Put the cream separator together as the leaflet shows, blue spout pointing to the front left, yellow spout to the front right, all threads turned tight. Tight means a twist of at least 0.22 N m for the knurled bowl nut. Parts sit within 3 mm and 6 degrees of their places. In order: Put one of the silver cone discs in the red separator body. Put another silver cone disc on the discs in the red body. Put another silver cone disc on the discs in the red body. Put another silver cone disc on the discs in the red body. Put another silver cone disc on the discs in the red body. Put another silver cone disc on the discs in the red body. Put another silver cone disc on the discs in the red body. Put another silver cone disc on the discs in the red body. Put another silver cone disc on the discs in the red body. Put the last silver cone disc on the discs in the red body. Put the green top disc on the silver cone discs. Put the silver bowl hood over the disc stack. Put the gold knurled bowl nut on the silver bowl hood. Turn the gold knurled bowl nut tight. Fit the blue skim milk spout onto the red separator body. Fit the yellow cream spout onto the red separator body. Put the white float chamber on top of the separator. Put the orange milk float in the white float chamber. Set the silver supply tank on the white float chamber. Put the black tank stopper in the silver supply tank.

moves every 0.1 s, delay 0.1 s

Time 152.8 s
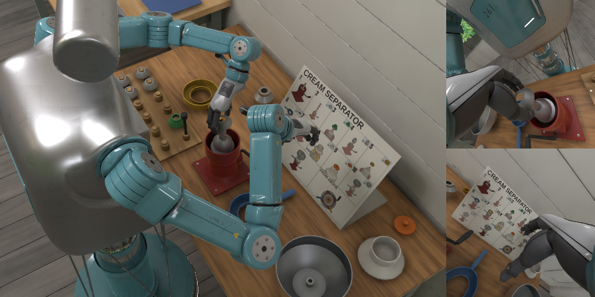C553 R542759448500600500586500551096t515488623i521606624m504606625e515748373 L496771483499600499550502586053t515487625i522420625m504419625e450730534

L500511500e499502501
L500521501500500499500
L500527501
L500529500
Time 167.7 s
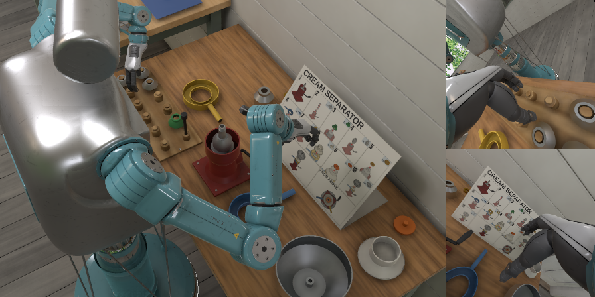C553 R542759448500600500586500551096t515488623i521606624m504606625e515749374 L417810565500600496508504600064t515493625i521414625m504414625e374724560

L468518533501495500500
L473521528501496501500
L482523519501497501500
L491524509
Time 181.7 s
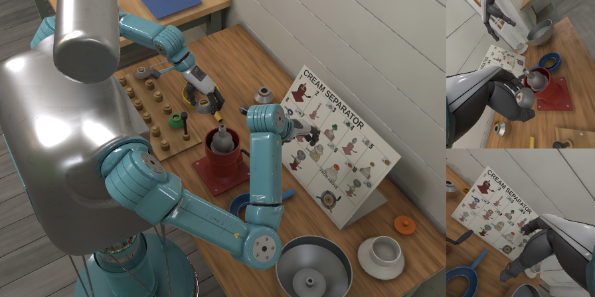C553 R542759448500600500586500551096t515488623i521606624m504606625e515749374 L486773496501600499412502547053t515487625i521419626m504419625e414741553

L525495465499503500500
L519500474
L512502484500501500500
L505502493500501499500
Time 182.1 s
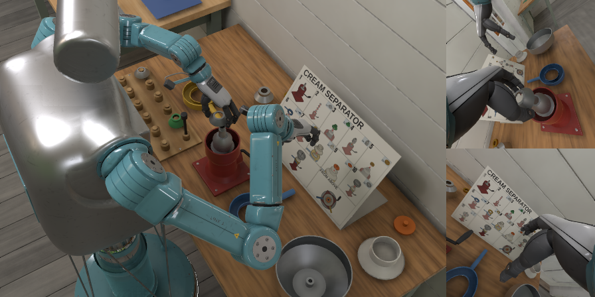C553 R543759448500600500586500551096t515488623i521606624m504606625e515749374 L495771483501600499413502550053t515487625i521419626m504419625e427743546

hold
hold
hold
L500510501499500501500
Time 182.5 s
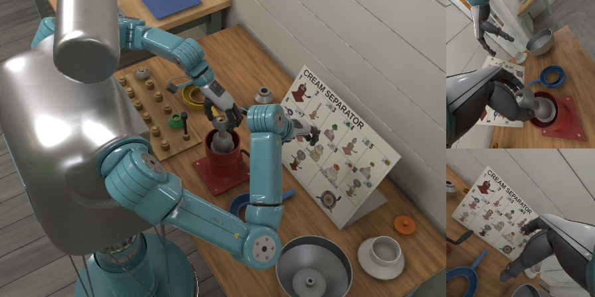C553 R542759448500600500586500551096t515488623i521606624m504606625e515749374 L496771482502600499414502551053t515487625i521419626m504419625e427743546

L500520501499500502500
L500525501
L501524500
L501523500
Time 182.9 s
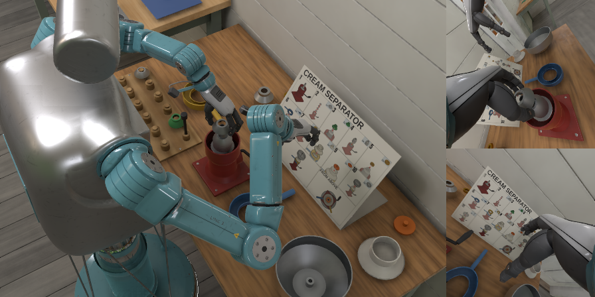C553 R542759448500600500586500551096t515488623i521606624m504606625e515749374 L496779482500600498414501551053t515487625i521419626m504419625e424747545

L500522500e495505499
L500517500
L500512500
L500506500
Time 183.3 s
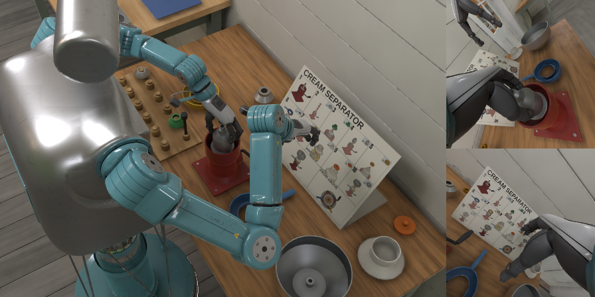C553 R542759448500600500586500551096t515488623i521606624m504606625e515749374 L496788482500600498414501551053t515487625i521419626m504419625e423749544

hold
hold
L500499500t500497500m500501500
L500497500t500499500i500501500
L500488500t500501500i500499500m500499500
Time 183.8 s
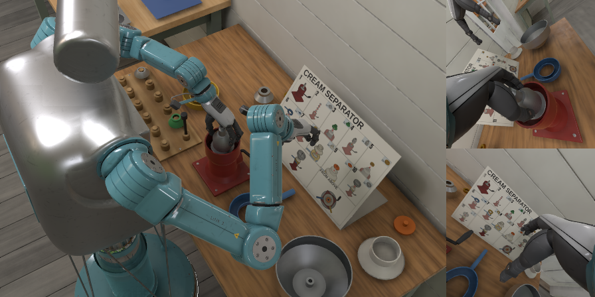C553 R542759448500600500586500551096t515488623i521606624m504606625e515749374 L496788482500600498414501551054t515488625i521419626m504419625e422749544

L500478501t500501500i500498500
L499470502t500502500i500497500m500498500
L496466505t500503500i500497500m500497500
L489470515500499501500t500504500i500497500m500496500
